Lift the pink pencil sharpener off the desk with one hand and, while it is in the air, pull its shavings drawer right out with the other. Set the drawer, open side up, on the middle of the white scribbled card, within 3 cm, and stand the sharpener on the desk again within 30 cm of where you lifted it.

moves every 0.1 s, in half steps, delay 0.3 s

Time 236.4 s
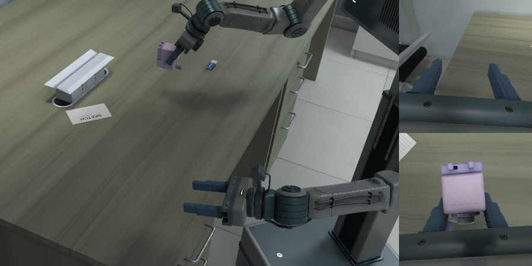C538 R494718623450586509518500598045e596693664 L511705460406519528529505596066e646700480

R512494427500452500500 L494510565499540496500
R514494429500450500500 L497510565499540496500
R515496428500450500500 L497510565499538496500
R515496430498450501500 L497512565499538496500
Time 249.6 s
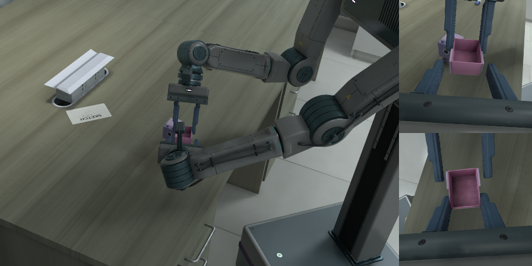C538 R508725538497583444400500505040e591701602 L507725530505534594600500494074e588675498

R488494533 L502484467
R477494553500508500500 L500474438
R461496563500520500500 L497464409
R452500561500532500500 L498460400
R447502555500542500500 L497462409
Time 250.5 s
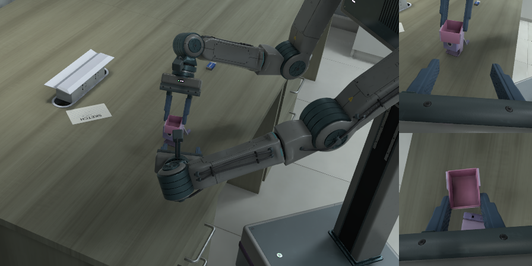C538 R499725551487583445403500523040e587701615 L506718512505534594600500495074e585670486

R445506540501548502500
R444506539501548502500
R445506538500548500500
R443508537500548500500
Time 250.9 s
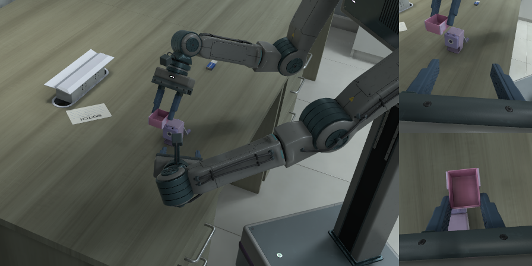C538 R489726558473583451413500549040e586701618 L506717509505534594600500495074e585669485

R444510539498548501500
R443508537500548503500
R445510538501548502500
R444508536501548502500
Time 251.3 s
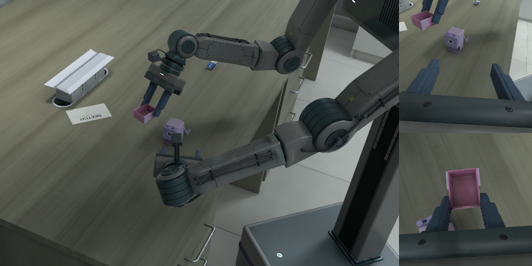C538 R479728564460583461430501571040e583700619 L506717509505534594600500495074e585669485

R446512535500546500500
R444510536500546500500
R446512535500548500500
R447512536501548502500
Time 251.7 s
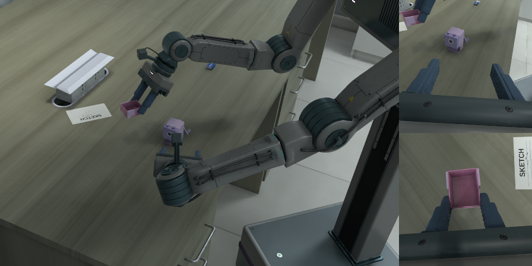C538 R470730571451583473452500588040e580699618 L506717509505534594600500495074e585669485

R447514533501548502500
R448514535501548502500
R447516533500548500500
R447516533500548500500
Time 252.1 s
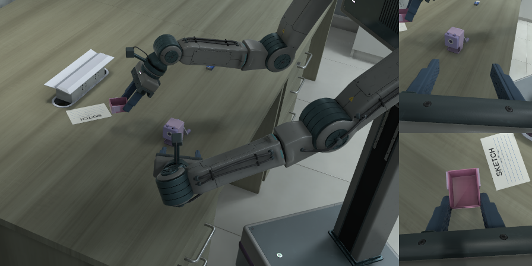C538 R460733577445583488478500598040e574697615 L506717509505534594600500495074e585669485

R441522536500542500500
R431532539500534500500
R427538540500522500500
R433540535500512500500
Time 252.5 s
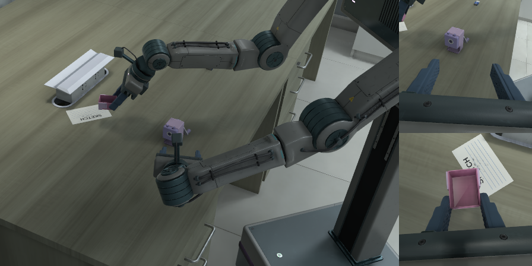C538 R452736582444583502503500600040e568694612 L506717509505534594600500495074e585669485

R454530525
R476516512
hold
hold
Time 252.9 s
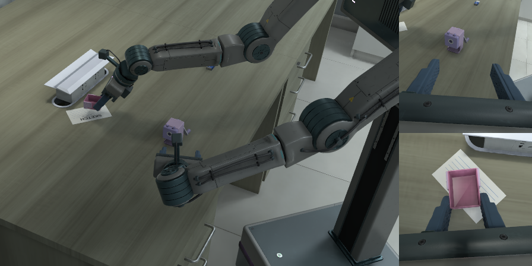C538 R440742588445583511519500598040e556686609 L506717509505534594600500495074e585669485

hold
hold
R503508500
R502520499
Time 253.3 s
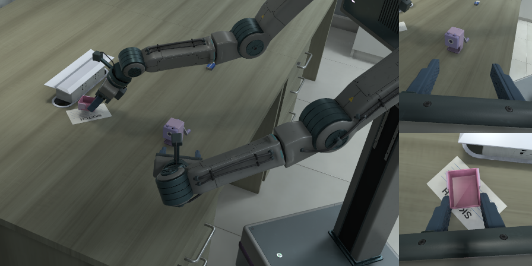C538 R437744589445583511519500598040e553684609 L506717509505534594600500495074e585669485

R502526499
R502524499
R502518499
R503514500
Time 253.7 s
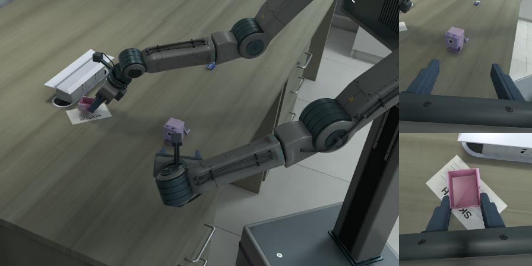C538 R437746590445583511519500598040e553684609 L506717509505534594600500495074e585669485

hold
hold
hold
hold
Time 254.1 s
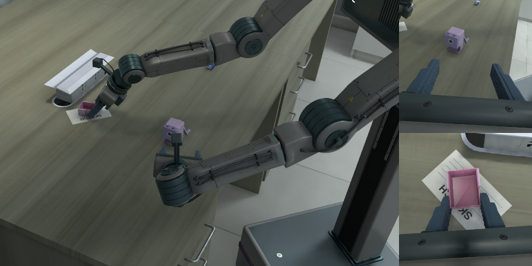C538 R436751589445583511519500598040e552683608 L506717509505534594600500495074e585669485

hold
R503498500500498500534
hold
hold
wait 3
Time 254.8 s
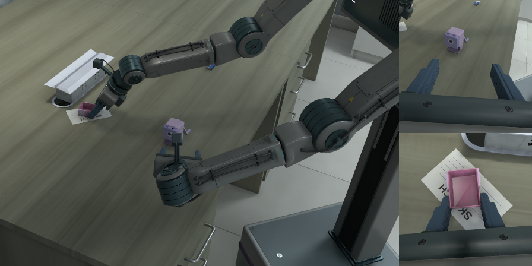C538 R437751589444582510518500598040e552683608 L506717509505534594600500495074e585669485

R502494499
hold
R509484498
R520468496
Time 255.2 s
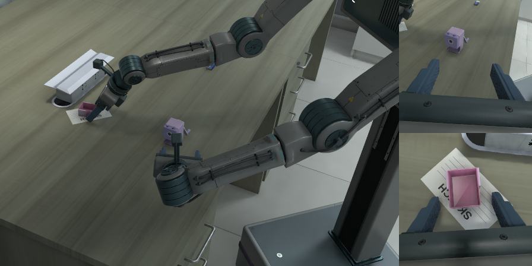C538 R437751589445583510518500598074e552683608 L506717509505534594600500495074e585669485

R540446492
R560428491
R571424488500492500500
R574434488500478500500
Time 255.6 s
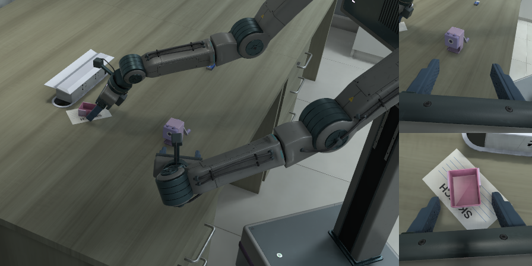C538 R438748589445583510518500598074e555686609 L506718509505534594600499495074e585669485

R569452487500466497500
R567464486500458497500
R564472486500454497500
R565474488500452497500
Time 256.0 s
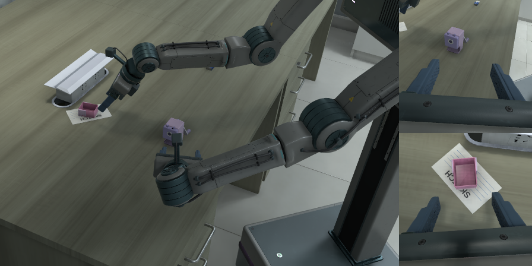C538 R448738587444583508514500599074e564692612 L506717509505534594600500494074e585669485

R567476486500452497500
R567476486500454497500
R568478485500454497500
R568480488500454497500
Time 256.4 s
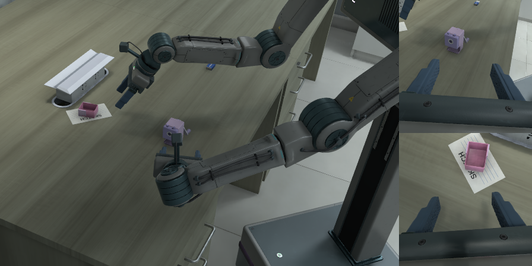C538 R460732585446584492485500599074e575697621 L506717509505534594600500494074e585669485

R569482487500454497500
R569484487502454499500
R569484487502454499500
R572486487502454499500
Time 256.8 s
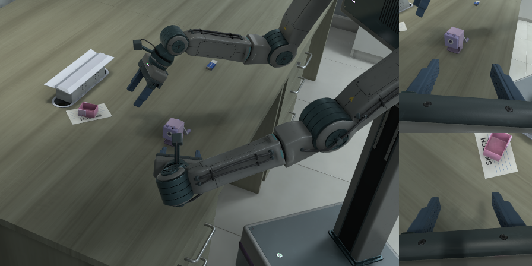C538 R471729582451585478459500591074e581699628 L506717509505534594600500494074e585669485

R572486487500454497500
R573488484500452497500
R571490485502452499500
R573494484502454499500
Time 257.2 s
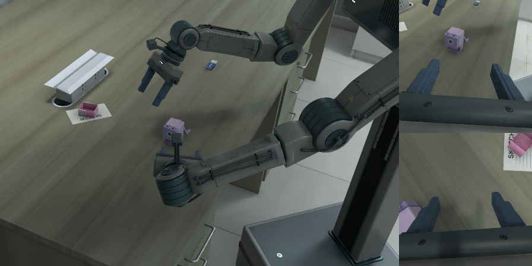C538 R483727580459585467437500577074e587700633 L506717509505534594600500494074e585669485

R573496484503454497500
R573500481503454497500
R566508479502462499500
R555520475
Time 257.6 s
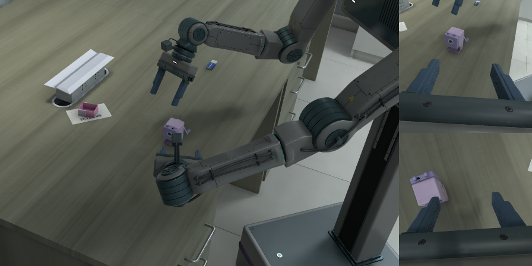C538 R493726578469586459420500560074e590701636 L506717509505534594600500495074e585669485

R539522478500490500500
hold
R511506494
hold
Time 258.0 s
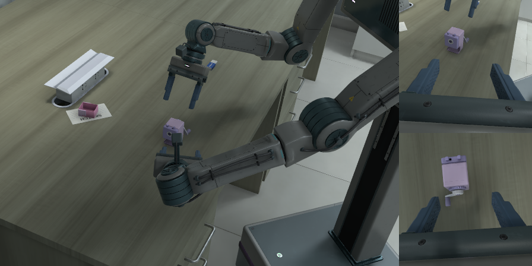C538 R504727575480586454409500541074e595702636 L506717509505534594600500495074e585669485

hold
hold
R495514491
R492532481
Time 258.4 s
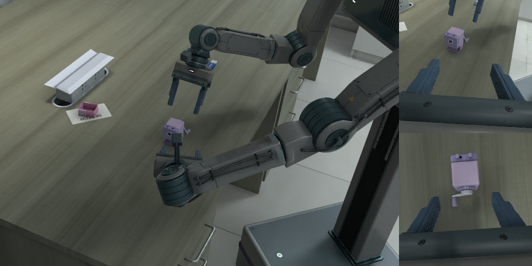C538 R506729573480587454408500539074e598703634 L506717509505534594600500495074e585669485

R486554470
R486564465500502500500
R488562466
R490552469
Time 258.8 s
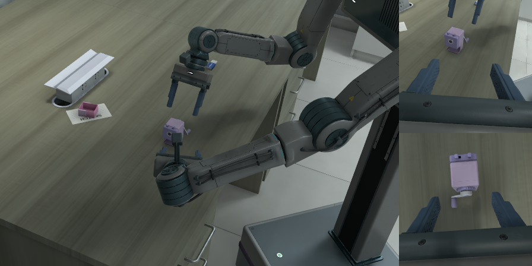C538 R505733571480587454408500539074e598703631 L506717509505534594600500495074e585669485

R492538478500500500500
R494528484
hold
R499506496
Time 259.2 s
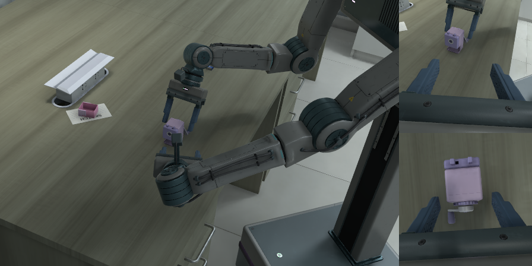C538 R503743566480587454408500540074e597704624 L506717509505534594600500495074e585669485

hold
R503498500500500500460
R503496500500500500460
R503496500500500500460
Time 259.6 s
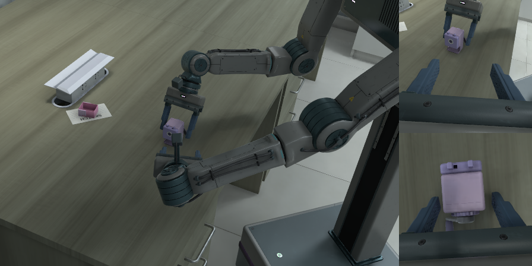C538 R502746564480587454408500540074e597704623 L506717509505534594600500495074e585669485

hold
R503498500500500500460
R503498500500500500490
R503498500500500500490
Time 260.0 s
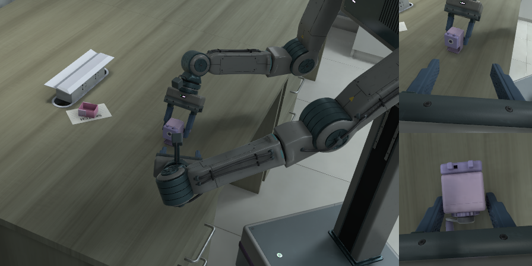C538 R502746564480587454408500540045e597704623 L506717509505534594600500495074e585669485

R503498500500500500490
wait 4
R501478502
R501458504500502500500
R495438519500512500500
R491432539500524500500
R486440561498536501500
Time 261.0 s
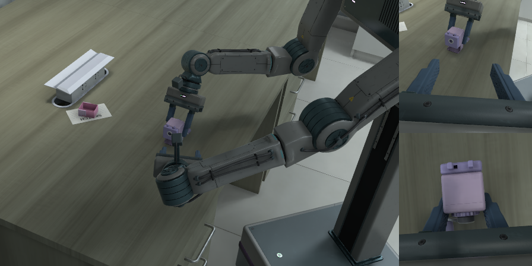C538 R502745564481587454408501540045e597704623 L506717509505534594600500495074e585669485

R482450575498542501500
R481464586498544501500
R479474590500544500500
R480486592500544500500
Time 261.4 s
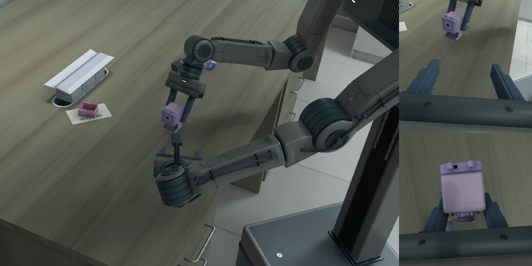C538 R500735571474587457415501553045e597703628 L506717509505534594600500494074e585669485

R479494593500546500500
R481506593500546500500
R483518592500544500500
R485538585501538502500
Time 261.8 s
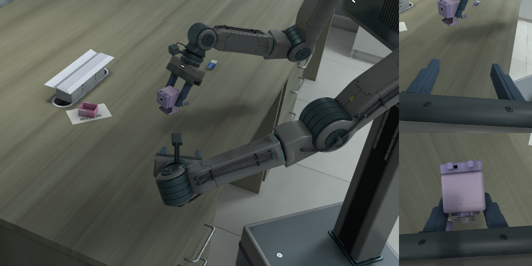C538 R496732588463587466434501575045e597701644 L506717509505534594600500495074e585669485

R486554574501530502500
R491560552
R496556527500508500500
R499542508
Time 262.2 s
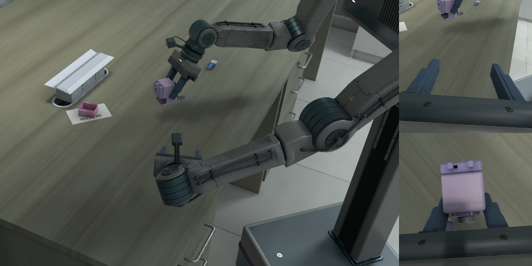C538 R493737603456587476453500588045e599698654 L506717509505534594600500495074e585669485

R501528502
L504496499
hold
hold
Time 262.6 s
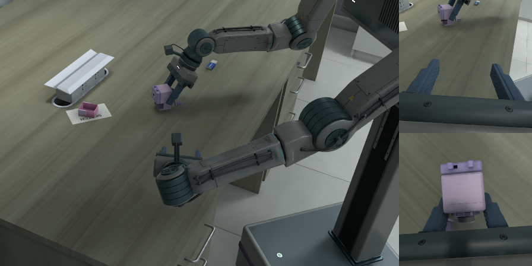C538 R492746606455587478456501590045e600698654 L506717509505534594600500495074e585669485

hold
R503500497500500500540
R503500497500500500540
R502500499500500500540
R502500499500500500540
R502498499500500500527
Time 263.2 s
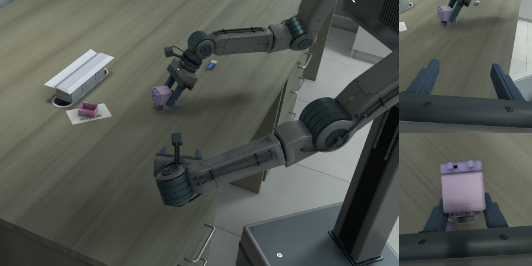C538 R492746606455586478456500590045e600698654 L506717509505534594600500495074e585669485

hold
R506492501
R512478505
R520458509
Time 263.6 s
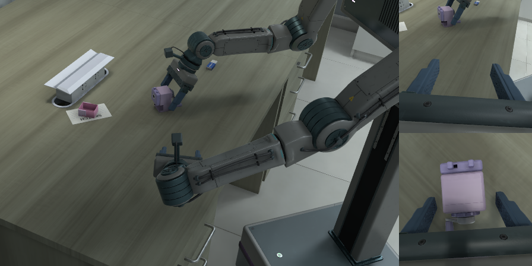C538 R492747606455587478456500590085e600698654 L506717509505534594600500495074e585669485

R531436516
R538416518
R541398518
R537392516
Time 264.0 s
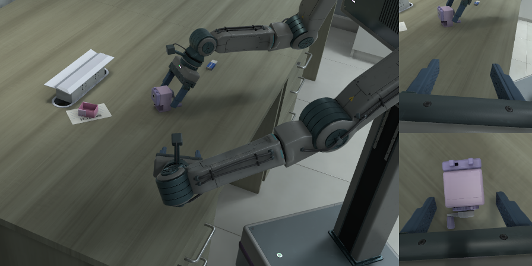C538 R495742608455587478456500590086e602697658 L506717509505534594600499495074e585669485

R527402511
R519424507
R511454504
hold
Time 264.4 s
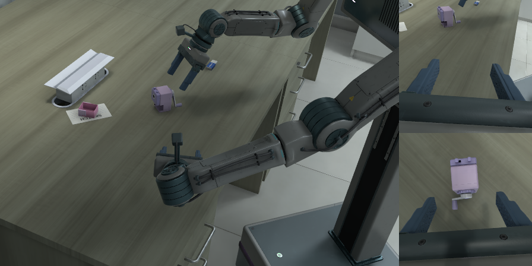C538 R500727610455586478456500590086e602693667 L506717509505534594600500494074e585669485

hold
hold
hold
hold
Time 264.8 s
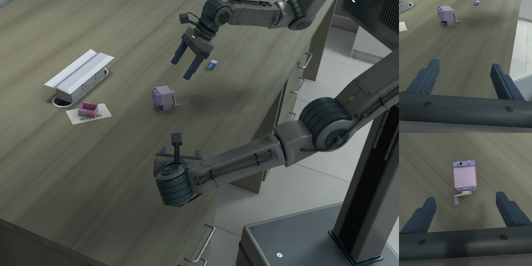C538 R502719611455587478456500590086e600689673 L506717509505534594600500495074e585669485

hold
hold
hold
hold
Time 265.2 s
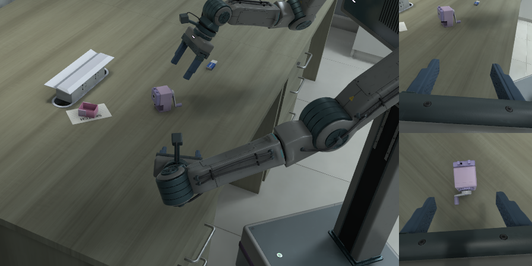C538 R502719611455587478456500590086e600689673 L506717509505534594600500495074e585669485

hold
hold
hold
hold
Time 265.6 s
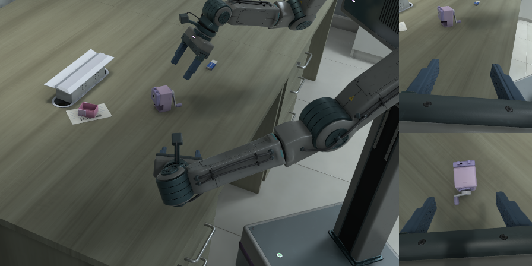C538 R502720611455587478456500590086e600689673 L506717509505534594600500495074e585669485

done
